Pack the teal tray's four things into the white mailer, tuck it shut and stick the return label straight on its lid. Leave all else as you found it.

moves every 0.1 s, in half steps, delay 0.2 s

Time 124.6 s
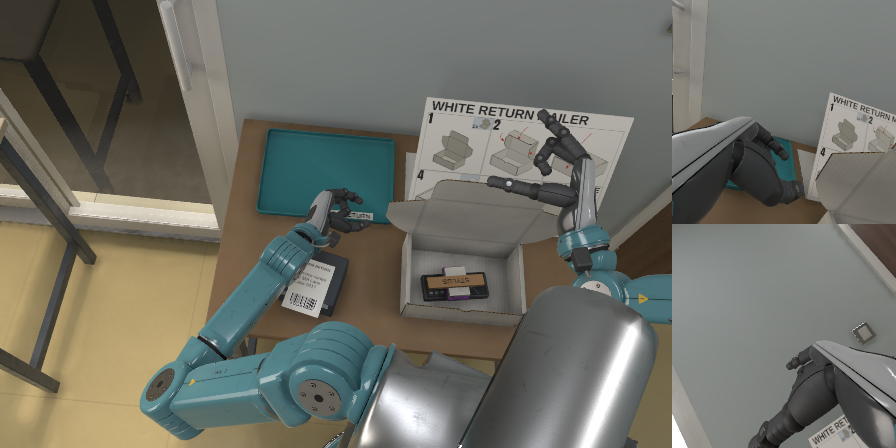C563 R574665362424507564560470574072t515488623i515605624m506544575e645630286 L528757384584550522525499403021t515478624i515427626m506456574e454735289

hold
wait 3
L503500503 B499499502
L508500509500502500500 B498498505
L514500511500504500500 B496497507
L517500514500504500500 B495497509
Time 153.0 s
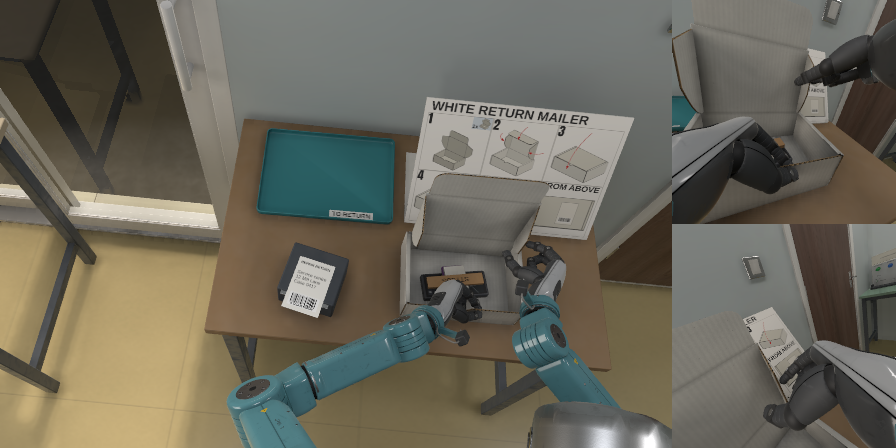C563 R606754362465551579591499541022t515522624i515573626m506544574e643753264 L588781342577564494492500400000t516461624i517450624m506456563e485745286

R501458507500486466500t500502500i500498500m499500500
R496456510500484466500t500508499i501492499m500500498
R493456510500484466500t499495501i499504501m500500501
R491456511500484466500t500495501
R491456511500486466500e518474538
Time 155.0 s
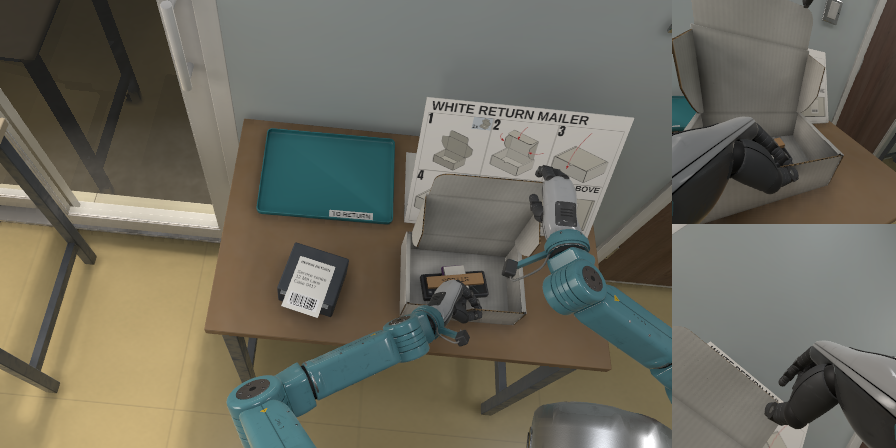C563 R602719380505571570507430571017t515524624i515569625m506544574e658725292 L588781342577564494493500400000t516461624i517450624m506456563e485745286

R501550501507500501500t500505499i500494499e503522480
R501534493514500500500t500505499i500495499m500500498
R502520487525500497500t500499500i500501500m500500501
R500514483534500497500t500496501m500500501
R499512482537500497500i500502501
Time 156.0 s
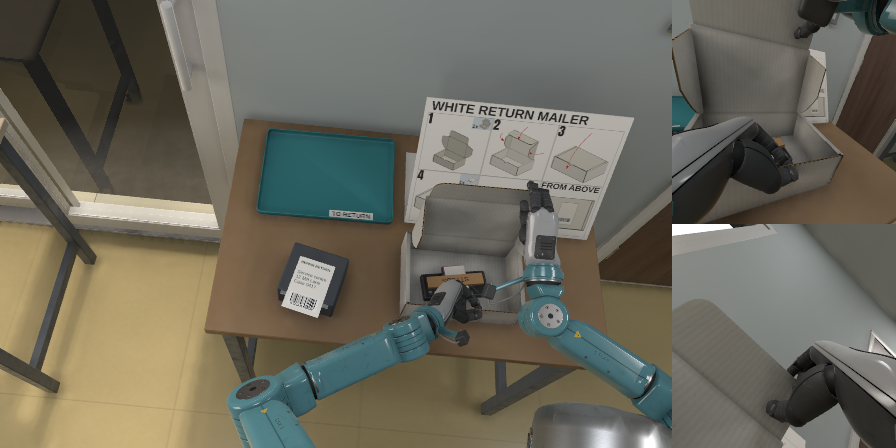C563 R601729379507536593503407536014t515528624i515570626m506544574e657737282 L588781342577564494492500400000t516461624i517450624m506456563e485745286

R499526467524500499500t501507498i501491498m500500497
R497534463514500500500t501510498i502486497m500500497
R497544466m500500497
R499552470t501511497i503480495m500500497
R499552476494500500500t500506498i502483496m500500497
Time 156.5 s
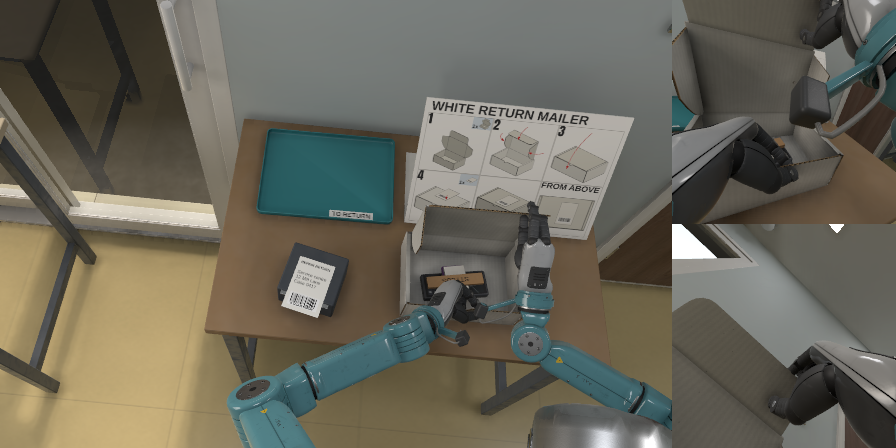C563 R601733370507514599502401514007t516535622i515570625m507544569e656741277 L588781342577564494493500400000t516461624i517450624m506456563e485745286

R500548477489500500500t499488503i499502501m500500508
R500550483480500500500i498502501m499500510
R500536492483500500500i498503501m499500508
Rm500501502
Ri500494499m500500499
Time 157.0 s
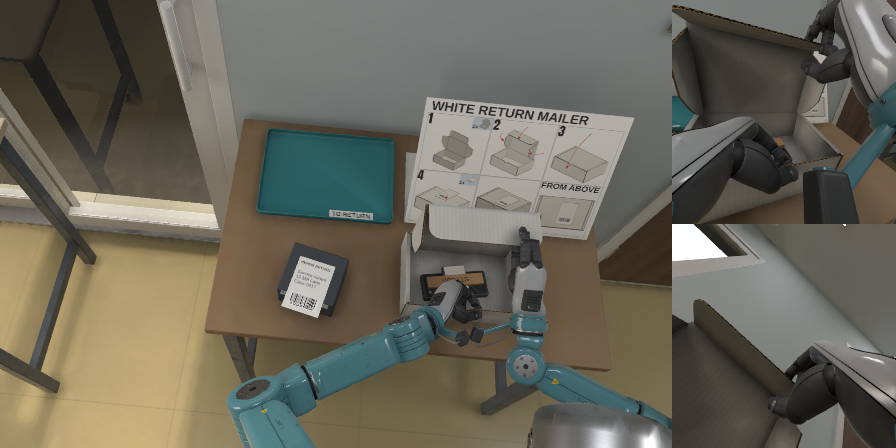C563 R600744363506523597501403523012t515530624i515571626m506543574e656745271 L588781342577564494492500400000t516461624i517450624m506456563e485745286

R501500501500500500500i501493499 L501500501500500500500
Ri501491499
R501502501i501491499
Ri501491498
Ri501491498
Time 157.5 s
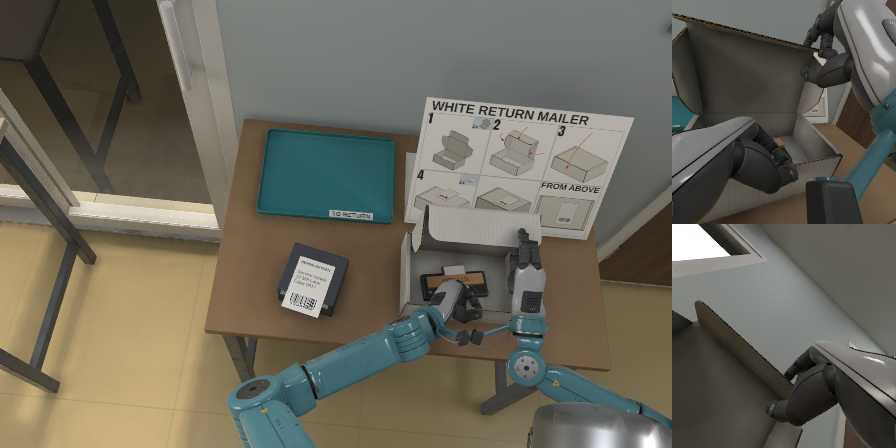C563 R600745363506524597501403524015t515527625i514571626m506543574e657745270 L588781342577564494493500400000t516461624i517450624m506456563e485745286

Ri501491498
Ri501492498
R501512501496500501500i501492498
R504524501489500503500i501492498
R504530501480500503500
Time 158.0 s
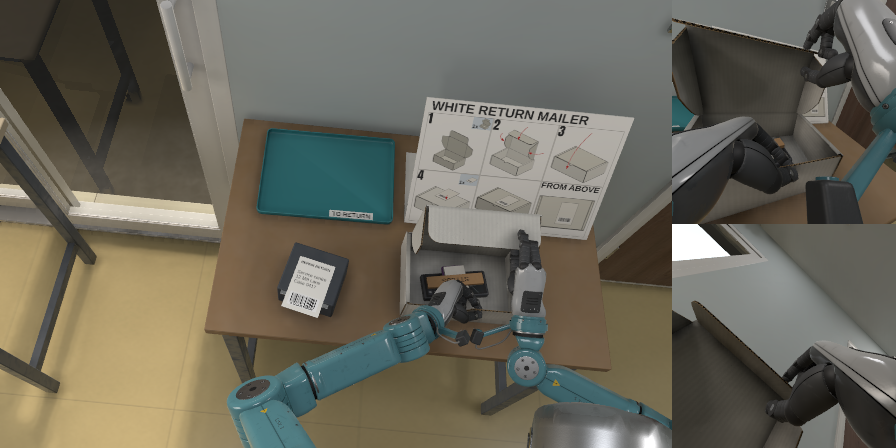C563 R600744363506524597501403524013t515527625i515567625m506543574e657745270 L588780342577564494493500400000t516461624i517450624m506456563e485745286

R503532503477502503500
R503524503482502501500
R501514501
Ri501493499 L500502500
R501506501
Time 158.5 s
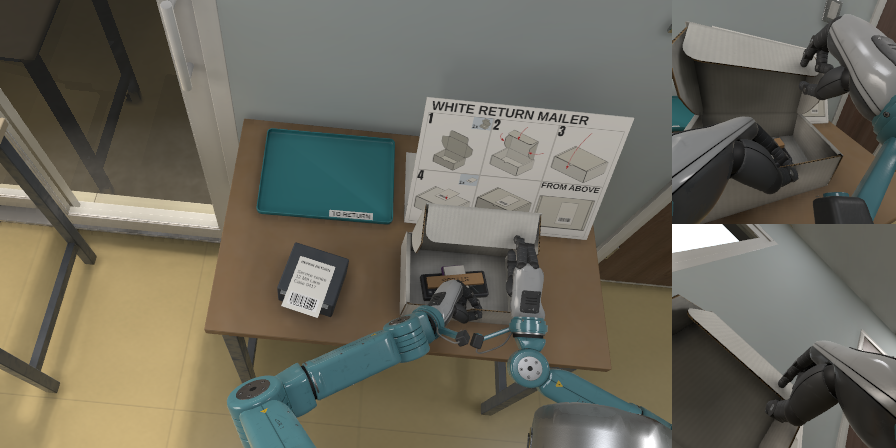C563 R600750363506537593502407537013t515527625i515566625m506543574e657746269 L588780342577564494493500400000t516461624i517450624m506456563e485745286

Ri501494499
hold
Ri501496499
R507498499490500501500t500494500i500503500
R514486494480500503500t500489500i500510500
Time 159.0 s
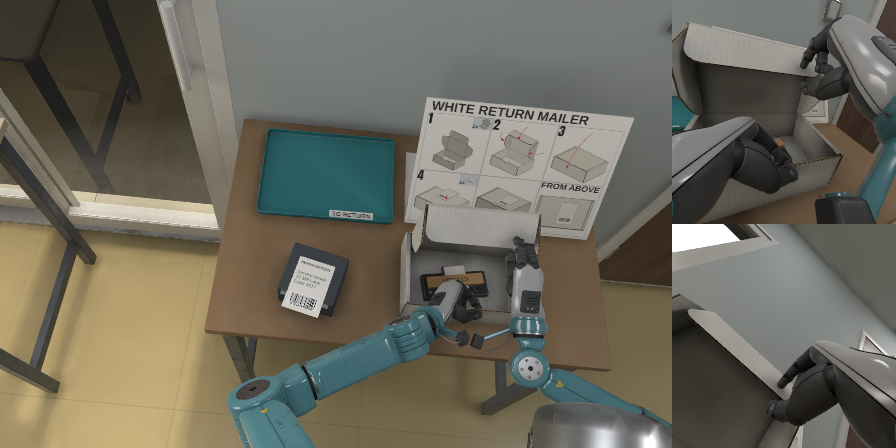C563 R600751363506537593502407537012t515527625i516564625m506543574e657746269 L588781342577564494493500400000t516461624i517450624m506456563e485745286

R521472490472502503500i500512500
R524464487466502503500i500510500e535478504
R520460489463500503500i499506500
R516460493460500503500
R510458496460500503500
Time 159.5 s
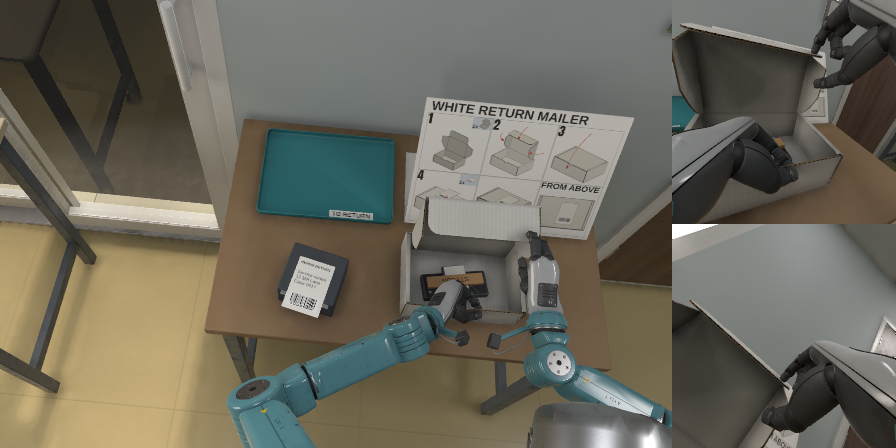C563 R604746361506554584504416554028t515517625i516577625m506543574e663743268 L588781342577564494493500400000t516461624i517450624m506456563e485745286

R504456499462500501500
R497454503462500501500i500499500
R491454506462500504500i500498500e483460562
R489454508462500504500i500498500
R487454510460500503500i500498500
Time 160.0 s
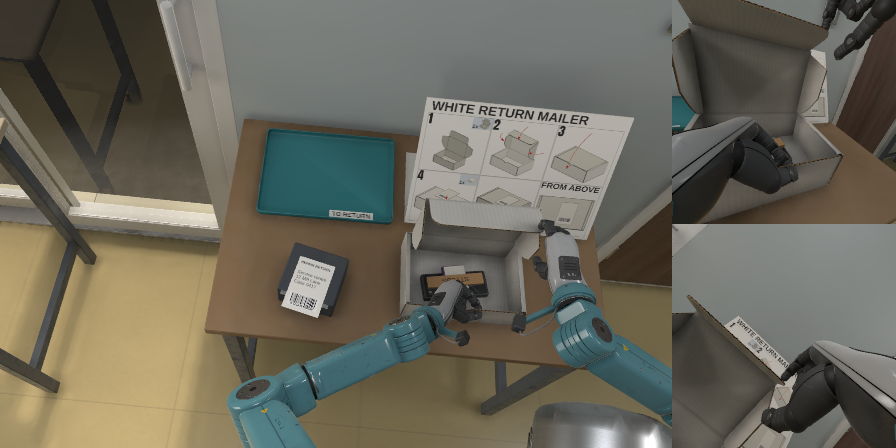C563 R606734359504582557506443582030t515516625i515579625m506543574e665735278 L588781342577564494493500400000t516461624i517450624m506456563e485745286

R489458514460500503500
R490464518462500504500
R491472525463500503500
R491480531463500503500
R494490540462500504500
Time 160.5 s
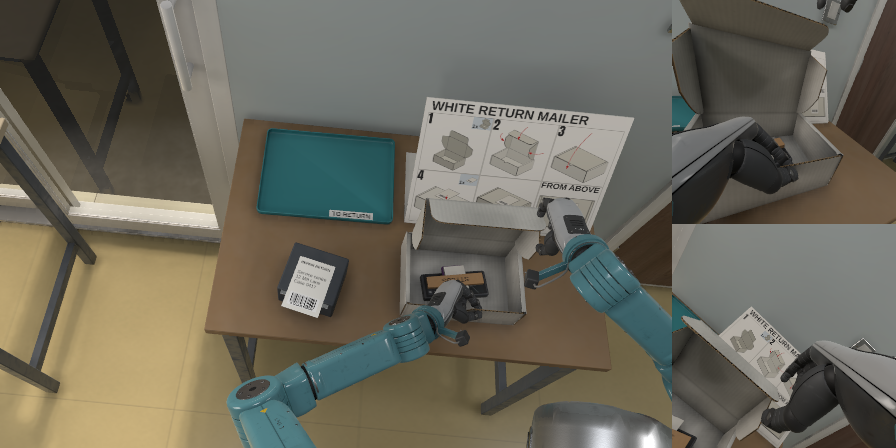C563 R603725361502596528507472596029t515516625i515577625m506543574e656723294 L588781342577564494493500400000t516461624i517450624m506456563e485745286

R495500547462500504500e470434538 Lt502473487i505524487m500499500
R495510549463500503500e477426534 Lt500487495i502511495
R498518549467500501500e470432529 Lt500501500i500499500m500501500
R498536541476500501500e472464517 Lm500501500
R501554530487500501500e484498504 L501500501t500502500i500499500
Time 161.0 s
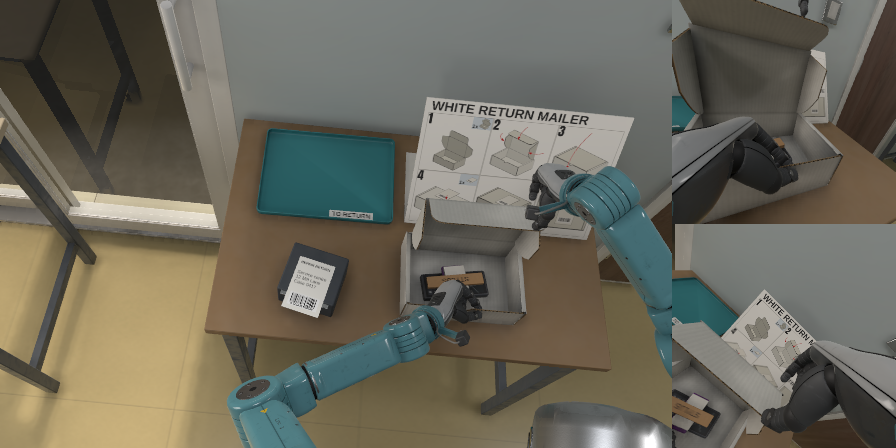C563 R601724371499599489507511599029t515516625i515577625m506543574e646707304 L588781342577564494493500400000t516461624i517449624m506455563e485745286

R503566514 L501496501t500502500i500498500
R501568501 L500494500t500500499i500499500
R500562486507500499500 L482484498508500500500t500506500i499492500m500500502
R499556473513500499500 L456472498518500502500t500508500i499490500m500501507
R499544459521500499500t500502499 L431464495527500504500t499507501i498490501m500500505
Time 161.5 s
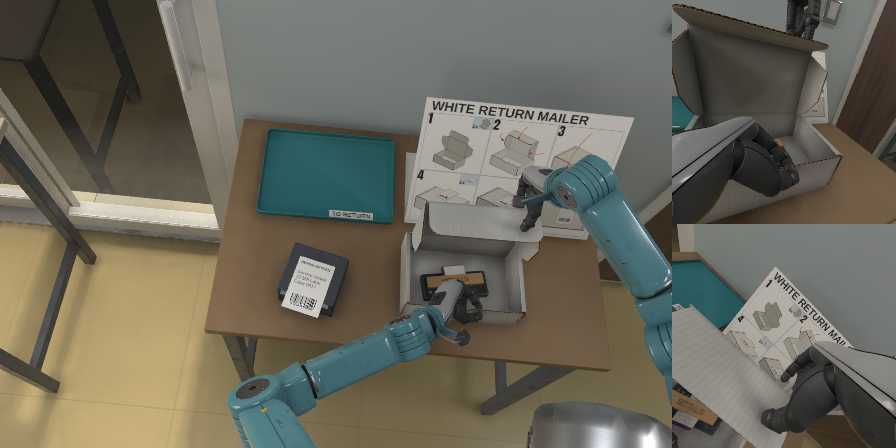C563 R601738375499598480506520598030t515515625i515577625m506543574e642707306 L587780342577564495492501400000t516464624i517446625m506456563e485745286

R498530449531500497500t500501499i500499500 L414460492532500504500i499494501m500500503
R498526446537500497500t500504500i500497500 L404466491535500504500m500500502
R498528449538500499500t500506500i501493500m500500498 L398474488538502505500m500500502
R496530453538502499500i501493499m500500497 L395482488538502505500i500499500m500500502
R497534455537502497500t500507499i501493499 L394488487537500503500m500500502
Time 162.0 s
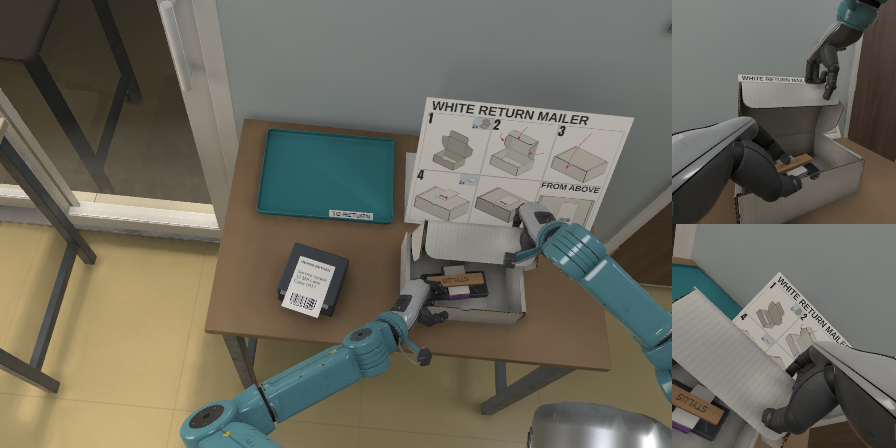C563 R601747365501600506506494600028t515517624i515577625m506543574e653722296 L566771341574566513492528404011t515472625i515436625m507457569e469742275

R497538458537500497500m500500498 L394494487534500503500m500500502
R497540460538500496500m500500498e527538445 L394500484534500503500m500500502
R497542463538500496500m500500498 L394508484534500503500m500500502
R499544467537500497500m500500498 L391514484532500504500m500500502
R499548470537500497500m500500497 L390516482532500504500e535518415
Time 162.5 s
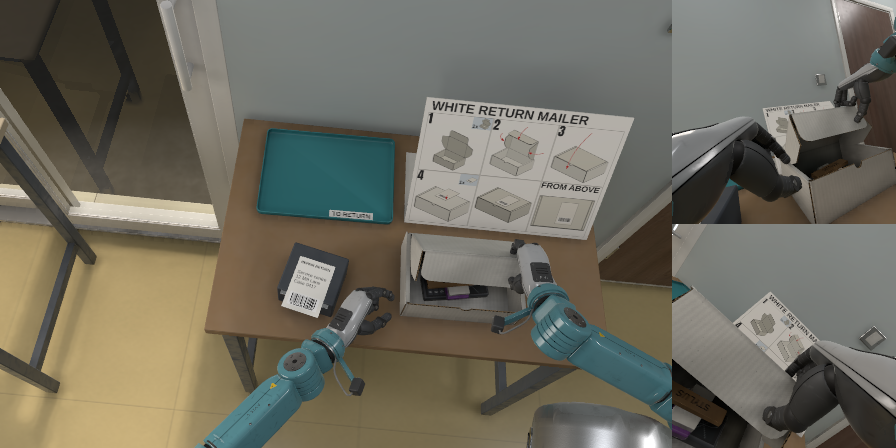C563 R600755355503591540506460591025t515519624i515575625m506543570e661734282 L538768338572561534489557419011t515472625i516435625m507457572e457738250

R499550473537500497500t500504500i500495500 L391518481534498506500e540520432
R499550476533500499500t501503500i500497500m500501498 L393522479532498504500e536518456
R499548479524500499500t501502500i500498500m500501500 L393520479534500503500
R499536484503500500500t501501500i500499500m500500501 L404518482530500502500
R501520490479500501500i500499500m500500502 L422516487524500502500
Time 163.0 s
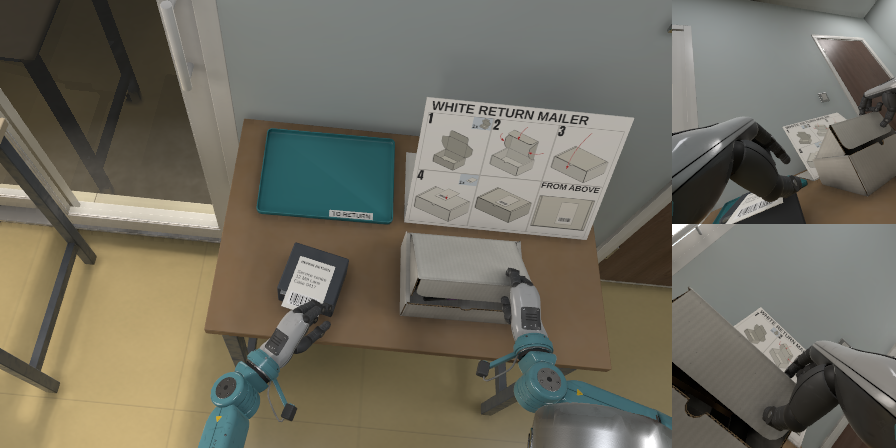C563 R599766348504574567506433574026t515519624i515574625m506544566e663743268 L509771333569552551486578440011t515472625i516435625m507457574e464742231

R501510496466500503500m500500503 L451510493516498502500
R501508496462500501500i500497500e503484523
R500510494462500501500t499501500e500484525 L496502499
R499516493463500503500t499499500i500500501m500500505e497488523
R499530493469500503500i500499500
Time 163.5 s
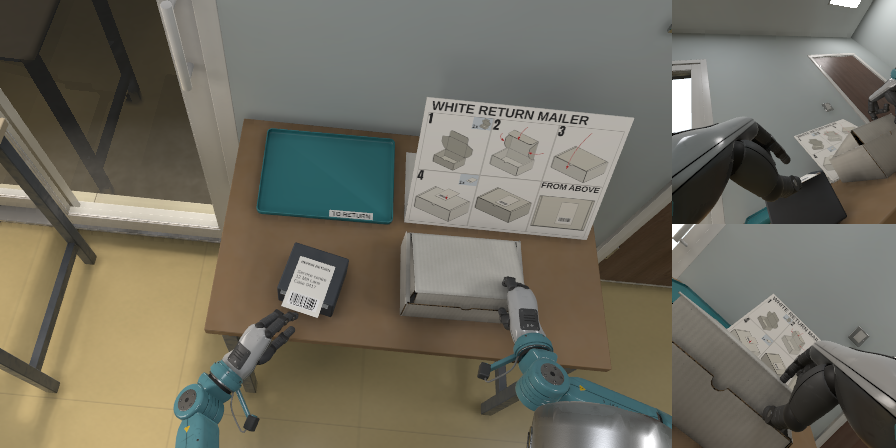C563 R599771345504587549506451587025t516520624i515575625m506544570e663743268 L495773331568544559485587452011t515472625i516435625m507457574e467744231

R499544493479500501500i500499500
R501536496489500500500i500498499m500500501
R500516497496500501500
hold
Ri501496499
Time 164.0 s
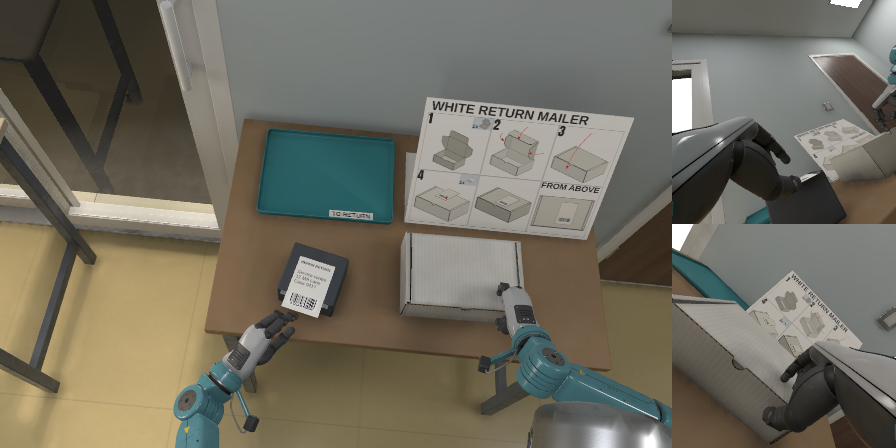C563 R599778343502595531506469595027t515519624i515577625m506544574e662742271 L495773331568544559485587452011t515472625i516435625m507457574e467744231

L500500503
R500486500i501495500 L506508514
R500460500 L511518531
R507444510500502508500i500498500 L512520538
R515446518500504520500t500501500e523480509 L511514537t500498500
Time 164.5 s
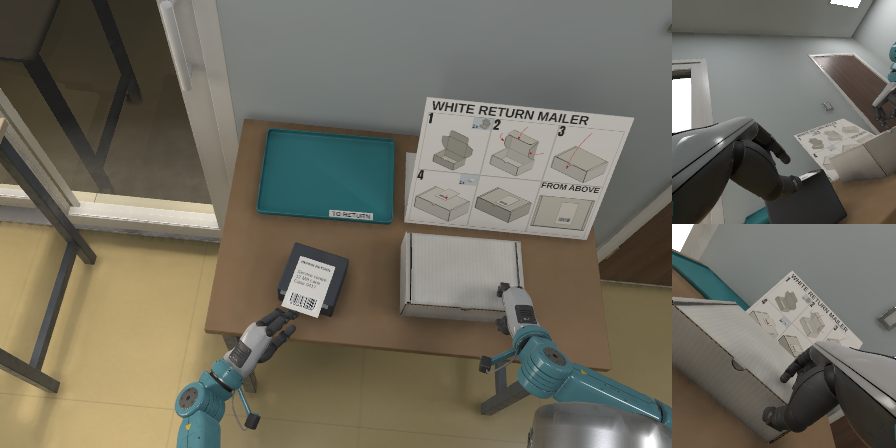C563 R599776343502595530507470595026t515519624i516574625m506544574e662742271 L495775333568544559485587452011t515472625i516435625m507457574e467744232

R522460526500508528500t500505500i499496500 L510508533t500494500i500505500
R527474530500508534500i500497500 L510504530
R527484533500508537500t500505500i500497500 L506500520t500494500i500505500
R527488533500510537500t500504500i500496500 Lt500495500i500505500
R527488533500510537500t500504500 Lt500495500i500505500
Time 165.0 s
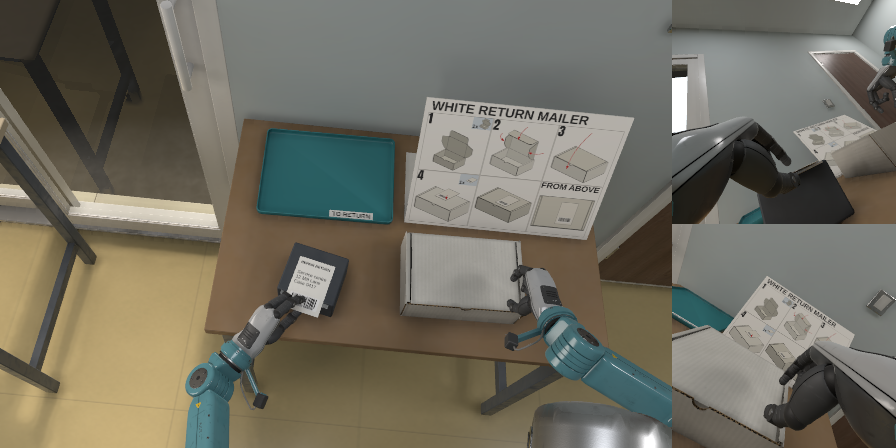C563 R603765349482594530518473595020t515523624i515571625m506544574e668738271 L498777342568544559485587452004t515467625i516439625m507457574e469748242

R529490533500510537500t500504500 Lt500495500i501505500
R529490533500510537500t500504500i500496500 Lt500495500i501506500
R527490533501510538500t500504500e518492487 Lt500495500i501505500
R525490531501508538500t500504500i500496500e516492490 Lt500496499i500503499
R527490533500508537500t500504500i500496500 Lt501492497i501507497m500500499
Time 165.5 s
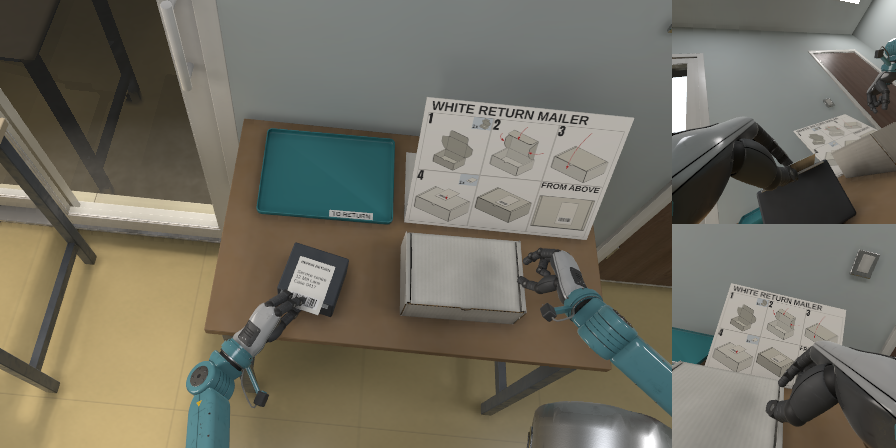C563 R609762357457584532533482593013t515528624i515567625m506544574e673737267 L498777342568544559485587452000t515461625i516445626m507457574e469748242

R527492533500510537500t500504500i500496500 L501490501t501488496i502510496m500500497
R525492531501510535500t500504500i500496500 L501474501t501489496i502511496
R521494524501508530500t499504500i500496500 L500460500m500500497
R517494520500506523500t499504500i500496500 L500454497m500500497
R510496513500504514500t500504500i501496500 L496440493m500500497
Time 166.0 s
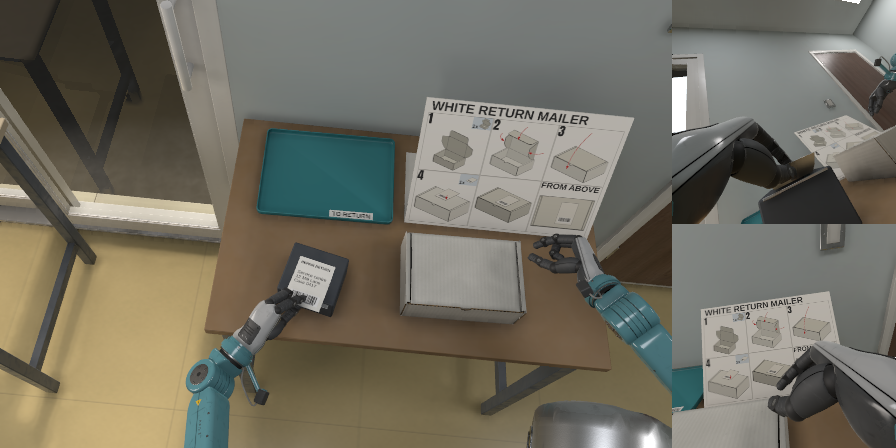C563 R615759366432563537546496589003t515534624i516561625m506544574e676736265 L498774343568544559485586452000t515457624i517447626m507457571e468747241

Rt500505500i500496500 L494426489i502511496m500500497e475476472
Rt500505500i500496500 L497424486m500500497
Rt500505500i500495500 L499434487m500500497
Ri501495500 L499456493
Rt501504499i501496499 Lm500499497
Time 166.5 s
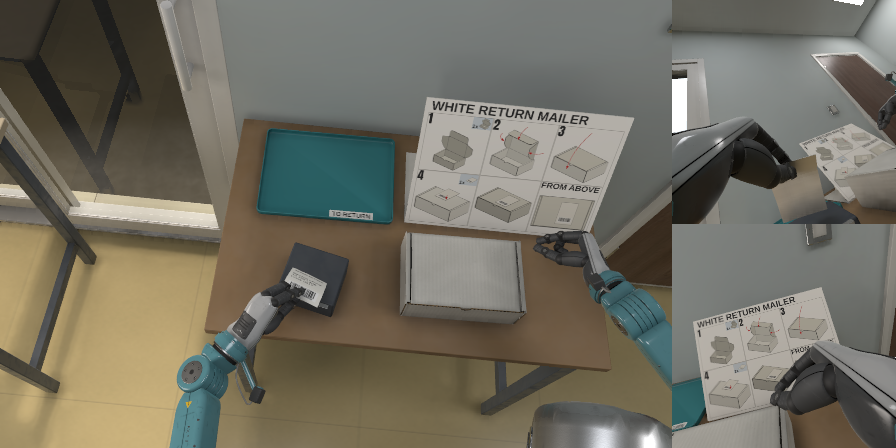C563 R617758369428557539548501588000t515541625i516555626m506544574e676736265 L498756340567545559485586452000t515457624i517447626m507457566e461741235

Rt501508497i501493497m500500497
Rt501506498i501495498 L500500500
Rm500500497
Rt500505499m500500497 Le489490503
Rm500500497 Le473476507
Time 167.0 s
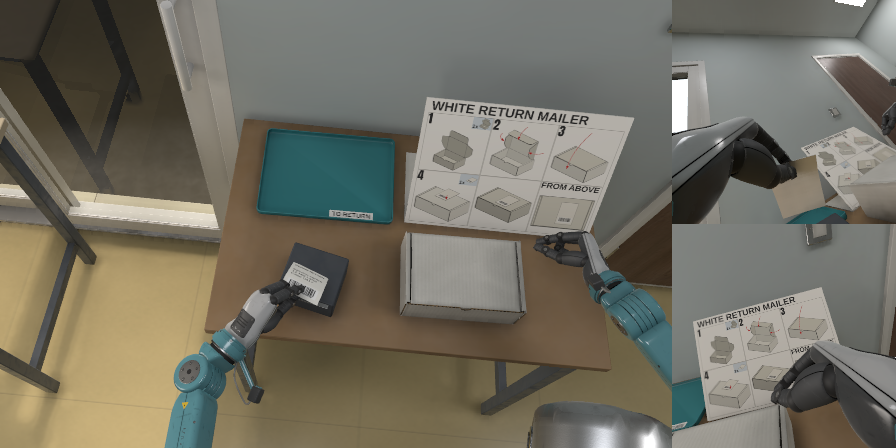C563 R617758369428557539548501588000t515542624i517553626m506544572e676736265 L497752340568544559485586452000t515457624i517447626m507456563e459738233

Ri500496499 Le465466512
Le465464515
Rt501504498 Le467464515
Le469464517
Le470464521
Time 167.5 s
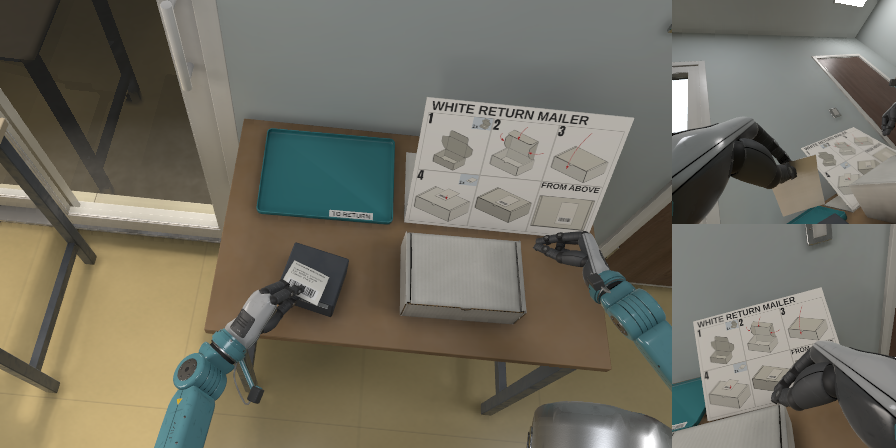C563 R617758369428557539548501588000t515543625i516554626m506544568e676736265 L497752340568544559485587452000t515457624i517447626m507456563e453732235

Le472462522
Le473462524
Le474462528
L500500500500502500500e476462530
Rt500504499 Le479462532
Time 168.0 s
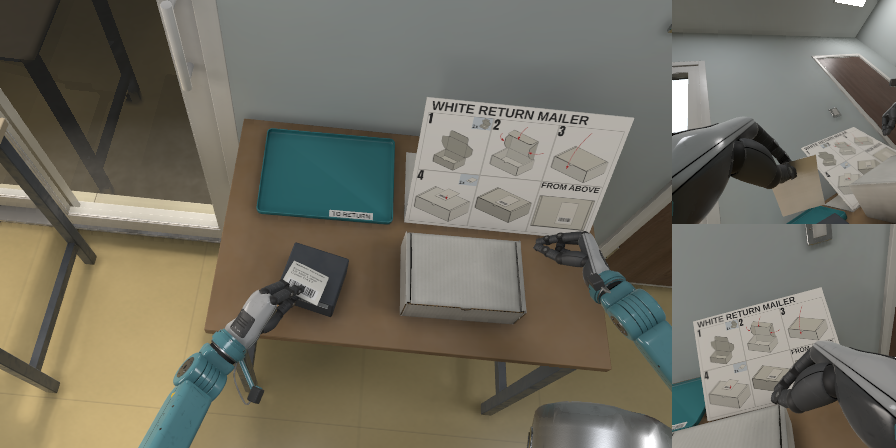C563 R617758369428557539548501588000t515542624i516553626m506544568e676736265 L497752340568544559485587452000t515457624i517447626m507456563e445722240

Ri501497499 Le480458534
Le483460537
Le487464535
Le490466535
Rt500503498 Le491466534
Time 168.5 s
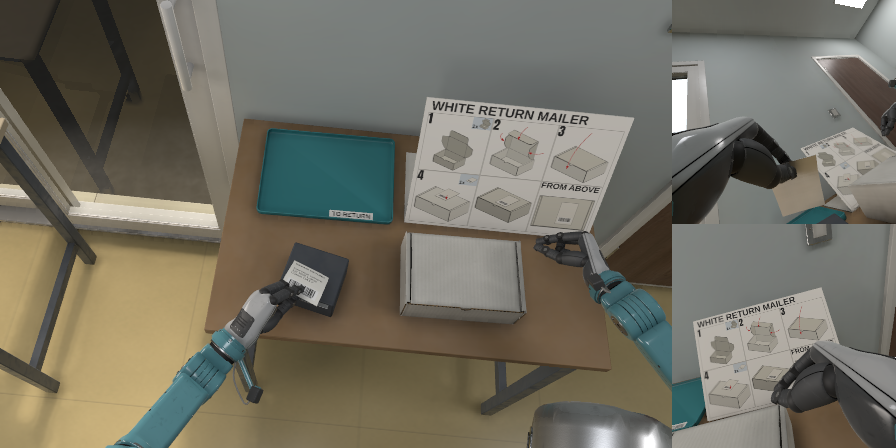C563 R617758369428557539548501588000t515542624i517554626m506544568e676736265 L497752340568544558485587452000t515457624i517447626m507456563e439711249

Le494472531
Le497478528
Le497478523
Le498484521
Le498484516
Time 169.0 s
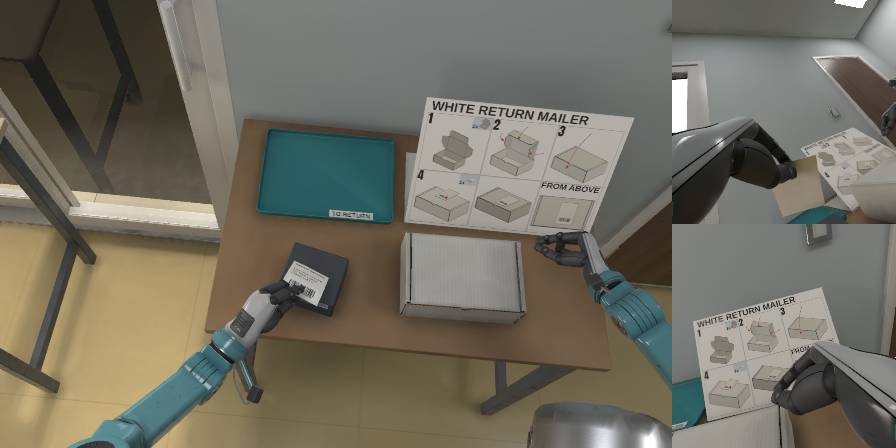C563 R617758369428557539548501588000t515542624i517553626m506544568e676736265 L497752340568544558485587452000t515457624i517447626m507456563e437704257

L503500500
L523500503500498500500e503506509
L551502509499494499500t502491497m500499500
L578502516500490497500
L597502519499490496500
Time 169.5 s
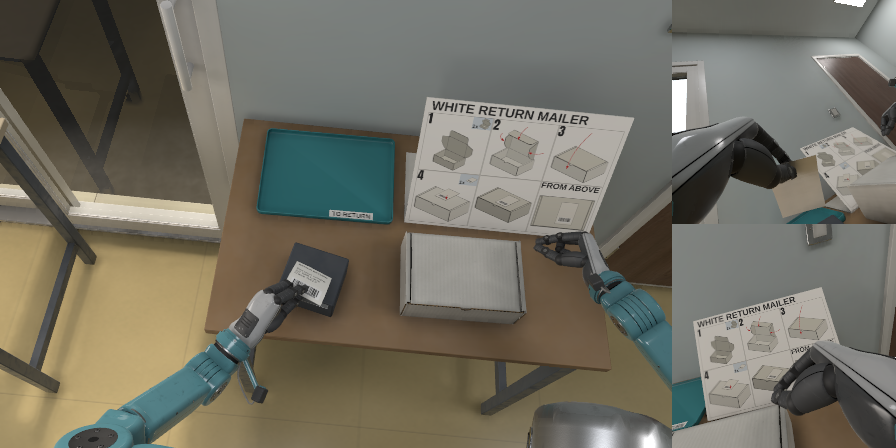C563 R617758368428557539548501588000t515542624i517553626m506544568e676736265 L500752340567544559485587452000t515457624i517447626m507456563e437701261

L609502519499488496500
L610502521499488496500
L610502521499488496500e558596507
L612502522499488496500
L612504522499488496500
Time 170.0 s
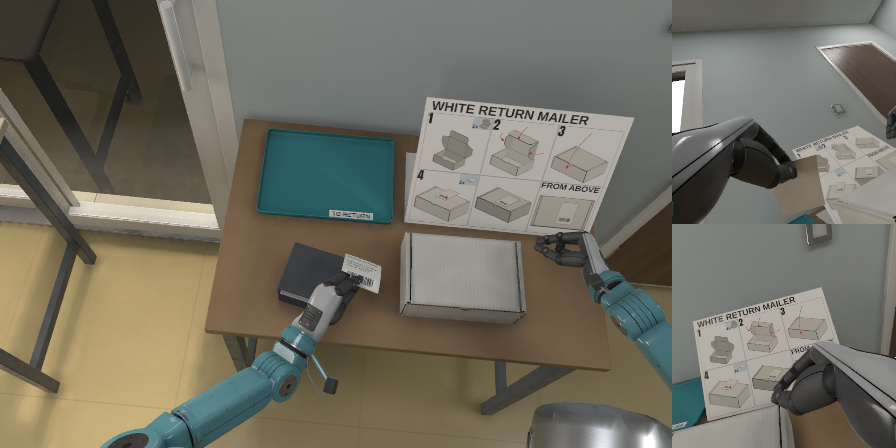C563 R617758369428557539548501588000t515542624i517553626m506544568e676736265 L524753345563543565493586450000t516457624i517447626m507455563e445720262

L610504521499488496500
L610502521499488496500e603580513
L609504522499488496500e609568519
L609504522499488496500e614556519
L610504521499486496500e619544518
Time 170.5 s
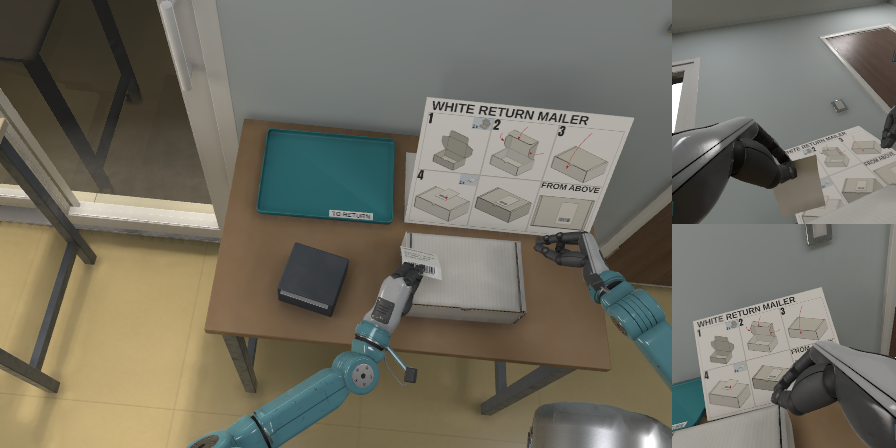C563 R617758369428557539548501588000t515542624i517553626m506544568e676736265 L554754351558541571502586449000t516457624i517447626m507455563e468745265

L603506516497488497500
L592510513499490499500
L566522505499492499500e569510516
R499502499 L538536493e537504512
R482516504 L514546486e516502502
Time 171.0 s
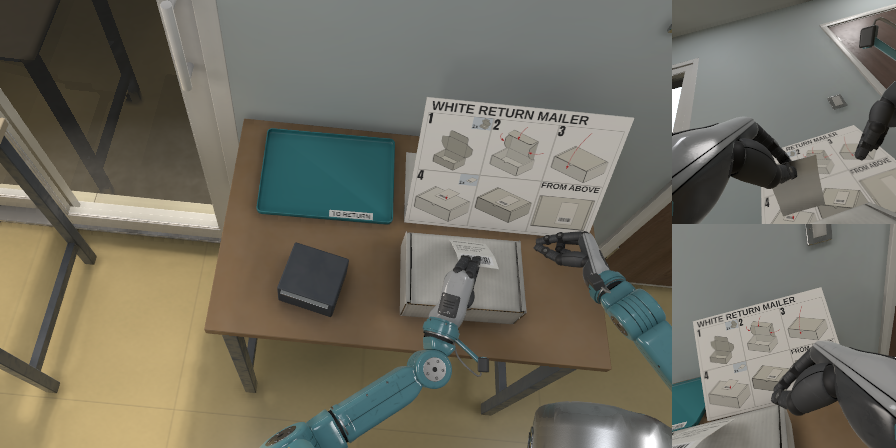C563 R617758369428557539548501588000t515542624i517553626m506544568e676736265 L584756357550539577511585449000t516457624i517447626m507455563e498756269

R460536511 L503554483e507500496
R450546515 L500558486e506500497
R452544514 L499554493e508500503
R469528508 L499536496e506502503
R489510503
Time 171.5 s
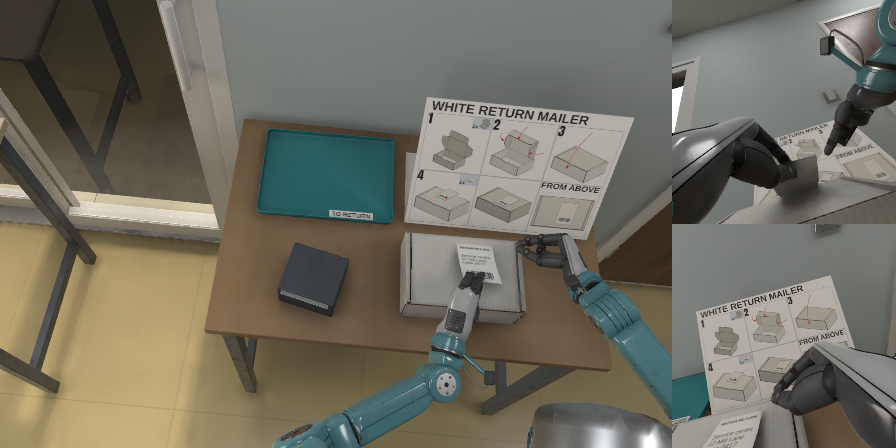C563 R610764370428557539548501588000t515542624i517553626m506544568e669740267 L587767354550539577512585449000t516457624i517447626m507455563e503756270

hold
R500500500
R497500500
R477504503
R455510505500498500500
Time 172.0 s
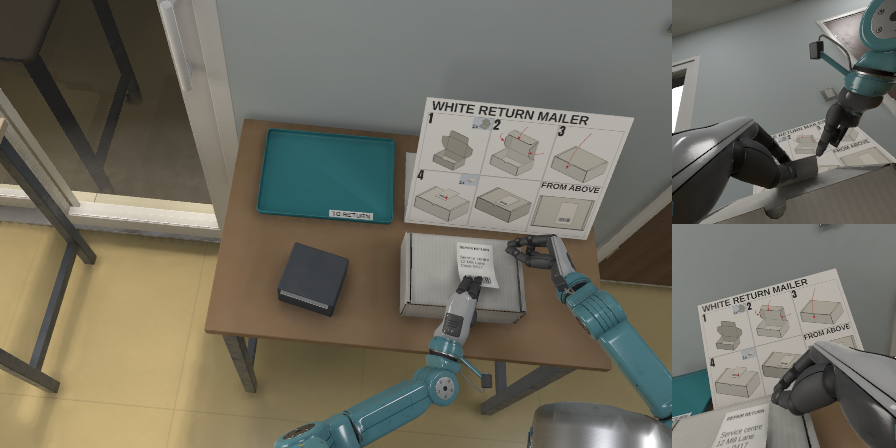C563 R606768371428557539548501588000t515542624i517553626m506544568e665742267 L587772353550540577512585449000t516457624i517447626m507455563e504756271

R436518507
R432520508
R446522505e455512511
R470524504
R489526500
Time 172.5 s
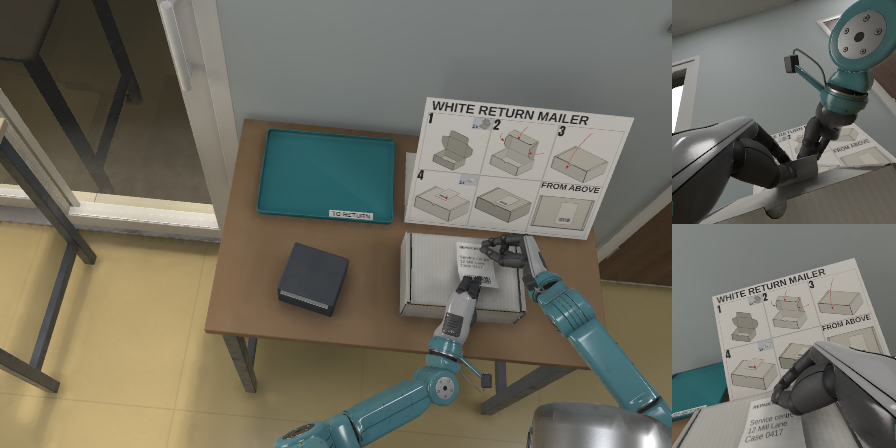C563 R594771373427557538547501588000t515542624i517553626m506544568e655746270 L587772353550540577512585449000t516457624i517447626m507455563e504756271

R496528499
R500520500
Rt500512496i502488495
R501516499t501524490i504477489m500500499
Rt502532484i506470482m500500497
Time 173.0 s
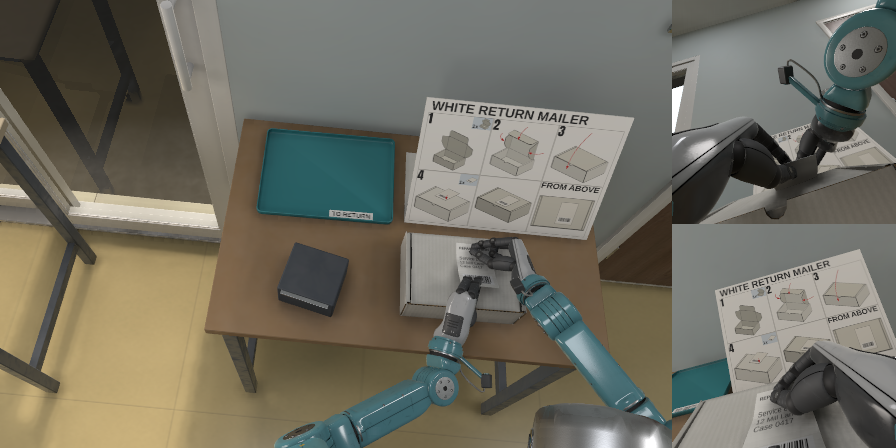C563 R590776373427556539547500588000t517542624i517553626m506544568e650747270 L587772353550540577512585449000t516457624i517447626m507455563e504756271

Lt502492497i501509496
Ri506470483m500500497 L501498501499500499500t501497499i500504499
Rm500501498 L501496504496500499500t500501500i500499500
Rt502531484m500501498 L500492506490498501500i500499500
Rm500501498 L501490507487498501500t500502500i500498500
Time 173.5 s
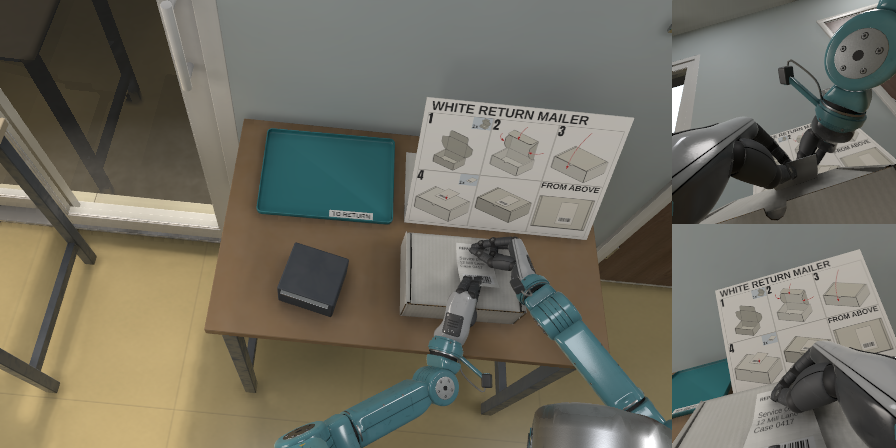C563 R590776373427556539547500588000t517544624i517552625m506544565e650747270 L587772353550540577512585448000t516458624i517447625m507455563e504756271

L500488508484500501500t500503500i500498500
L501488510484500501500t500506500i500495500
L500488508486500500500t500511500i499493500m500499503
L500490506489500500500t500511500m500502507
L500494500t501509500m500504506
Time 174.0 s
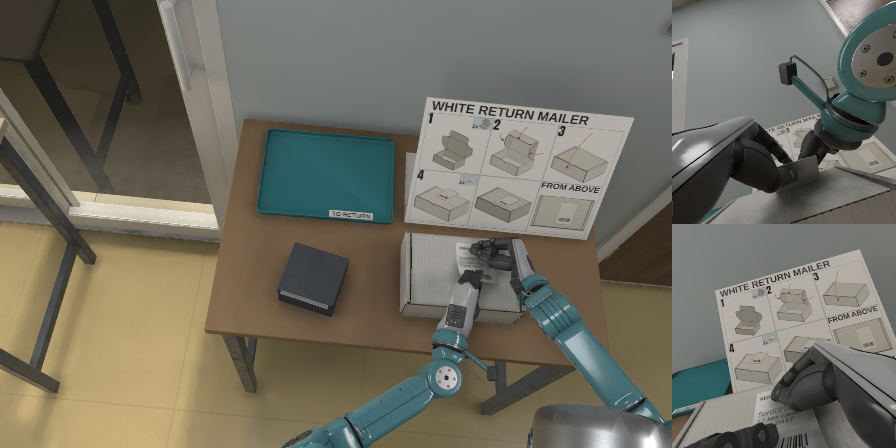C563 R590776373427556539547500588000t517544624i517552625m506545563e650747270 L587769355549550572512577438000t515462624i517443626m507455563e504757268

L500494494t501505500i499499500m500501506
L500494489
L500494486t503500500m499499504
L500494483t504498500
Rt502531484 L502494482
